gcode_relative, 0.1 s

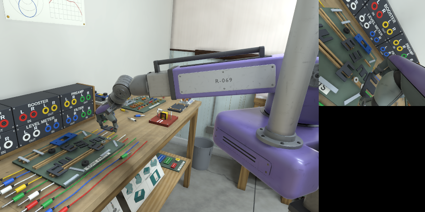R 491 454 94, 17 -19 -97, 74 67 0, 29, tips 15 11 122, 15 78 123, 7 33 70, -8 29 64, -17 31 57. Base. Camera -312 568 466, 87 -37 -32, -38 -92 5

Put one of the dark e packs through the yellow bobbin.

G91 G1 X11.4 Y-20.4 Z0.1 A0.0 B0.0 C0.0 S13.7
